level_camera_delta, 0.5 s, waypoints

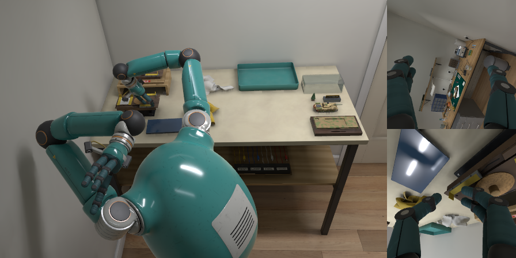R -290 1030 1330, 34 91 22, -68 8 73, 34, tips 0 -26 146, 12 25 146, -12 25 147. L -284 658 500, -30 13 -94, -25 95 21, 126, tips 0 75 145, 12 -74 147, -12 -74 147. Camera 1131, -5 68 74, 100 7 0

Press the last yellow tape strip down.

R491510501501500500499t500500500i500500500m500500500 L502500500500500500500
